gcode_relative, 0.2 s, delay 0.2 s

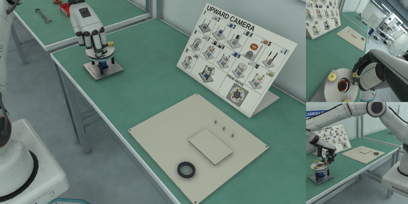R 557 311 123, 2 -1 -100, -16 -99 1, 15, tips 21 48 176, 34 85 178, 8 85 177, -14 61 79, -31 59 72. Camera 101 -565 720, 48 56 -68, 76 -65 0

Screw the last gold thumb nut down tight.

G91 G1 X0.6 Y-1.0 Z-0.9 A-0.1 B-0.1 C-22.1 S0.3
